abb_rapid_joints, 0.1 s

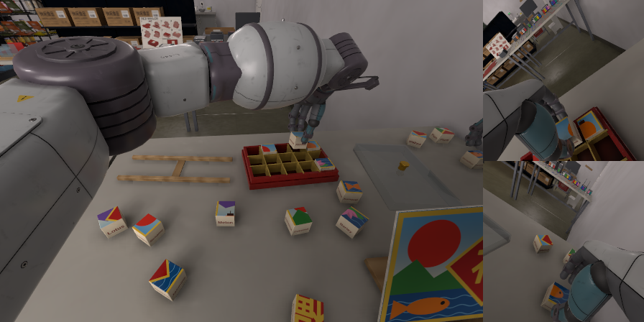R joints -15 71 70 82 83 -68 -12, 498 -907 71, 0 1 -100, 96 -27 0, 52, tips 22 22 154, 30 94 155, 5 94 154. L joints 135 -14 -93 70 66 -84 73, 729 -393 90, -7 13 -99, -98 19 10, 39, tips 21 -28 153, 30 -88 155, 5 -88 155. Torso joints 253. Base. Camera 267 -28 431, 73 -25 -63, -33 -94 0
T_ROB_R: MoveAbsJ [-15.0,70.7,70.3,82.3,83.4,-68.0,-11.6], vmax, fine, tool0;
T_ROB_R: g_MoveTo 52.3;
T_ROB_R: Set_thumb [21.8,21.6,153.6];
T_ROB_R: Set_index [29.7,94.4,154.9];
T_ROB_R: Set_middle [5.5,94.2,154.1];
T_ROB_L: MoveAbsJ [134.6,-14.4,-93.0,70.0,66.2,-84.3,72.8], vmax, fine, tool0;
T_ROB_L: g_MoveTo 39.4;
T_ROB_L: Set_thumb [21.0,-28.2,152.9];
T_ROB_L: Set_index [29.7,-88.2,154.5];
T_ROB_L: Set_middle [5.3,-87.9,154.6];
Set_torso [253.1];
Set_base [0.0,0.0,0.0];

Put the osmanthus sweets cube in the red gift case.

T_ROB_R: MoveAbsJ [-15.0,71.0,69.6,82.0,83.5,-67.4,-12.1], vmax, fine, tool0;
T_ROB_R: g_MoveTo 52.4;
T_ROB_R: Set_thumb [22.0,20.9,153.6];
T_ROB_L: MoveAbsJ [134.3,-14.4,-93.1,70.2,66.0,-84.0,72.6], vmax, fine, tool0;
T_ROB_L: g_MoveTo 24.5;
T_ROB_L: Set_thumb [20.9,-38.3,151.0];
T_ROB_L: Set_index [29.8,-82.1,153.5];
T_ROB_L: Set_middle [5.6,-83.6,153.3];
